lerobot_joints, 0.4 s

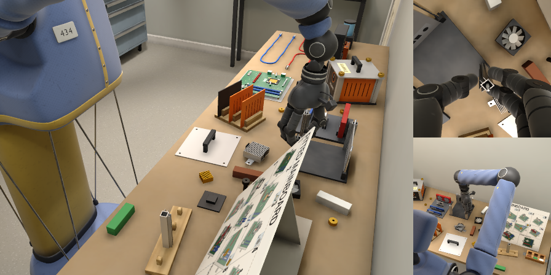R joints 115 6 -126 92 -58 25 -51, 785 65 103, -2 -3 -100, -70 -72 3, 13, tips 0 -18 176, 15 18 177, -15 17 178. Torso joints 648. Base. Camera 837 -772 662, -30 76 -57, 93 37 1
{"j1.pos": 115.5, "j2.pos": 5.9, "j3.pos": -125.7, "j4.pos": 92.0, "j5.pos": -58.4, "j6.pos": 24.8, "j7.pos": -51.2, "grip.pos": 9, "thumb_x.pos": 0.0, "thumb_y.pos": -18.2, "thumb_z.pos": 176.4, "index_x.pos": 15.2, "index_y.pos": 18.2, "index_z.pos": 177.3, "middle_x.pos": -15.2, "middle_y.pos": 17.3, "middle_z.pos": 178.0, "t1.pos": 648.2, "forward.pos": 0.0, "left.pos": 0.0, "turn_left.pos": 0.0}

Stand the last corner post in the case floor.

{"j1.pos": 115.5, "j2.pos": 5.9, "j3.pos": -125.7, "j4.pos": 92.0, "j5.pos": -58.4, "j6.pos": 24.9, "j7.pos": -51.2, "grip.pos": 15, "thumb_x.pos": 0.0, "thumb_y.pos": -23.1, "thumb_z.pos": 176.4, "index_x.pos": 15.2, "index_y.pos": 22.8, "index_z.pos": 177.8, "middle_x.pos": -15.2, "middle_y.pos": 22.9, "middle_z.pos": 178.0, "t1.pos": 648.2, "forward.pos": 0.0, "left.pos": 0.0, "turn_left.pos": 0.0}
